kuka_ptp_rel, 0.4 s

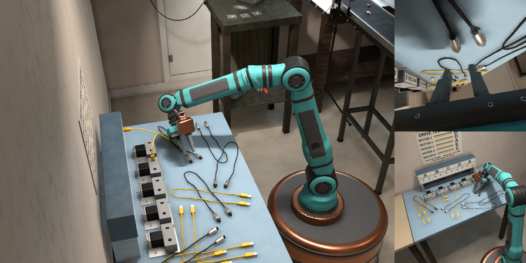R joints 22 12 98 40 98 -127, 685 -98 63, -13 73 -67, -98 -18 0, 32. Base. Camera 1071 1379 1283, -22 -77 -59, -95 31 -4

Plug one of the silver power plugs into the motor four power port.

PTP_REL {A1 2.21, A2 1.60, A3 -1.83, A4 -0.40, A5 1.72, A6 -1.19}
GRIP(28.7)
